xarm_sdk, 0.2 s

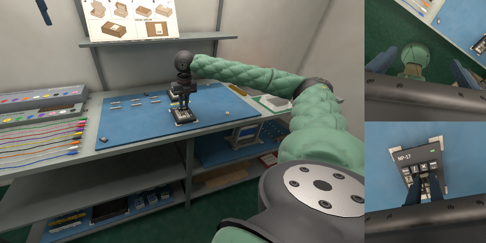R 626 -481 68, 0 0 -100, -35 -94 0, 17. L 640 -27 436, 0 0 -100, 0 -100 0, 110. Base. Camera 127 -60 459, 62 -51 -60, -64 -77 0
right.set_servo_cartesian([625.9, -481.5, 67.5, -179.9, 0.2, -20.7])
right.set_gripper_position(129)
left.set_servo_cartesian([640.4, -26.9, 436.1, 179.9, -0.1, 0.1])
left.set_gripper_position(850)
base.move(0.0, 0.0, 0.0)

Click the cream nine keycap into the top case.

right.set_servo_cartesian([625.6, -482.6, 67.4, -179.9, -0.2, -21.1])
right.set_gripper_position(93)
left.set_servo_cartesian([640.5, -26.9, 436.0, 179.9, -0.1, 0.1])
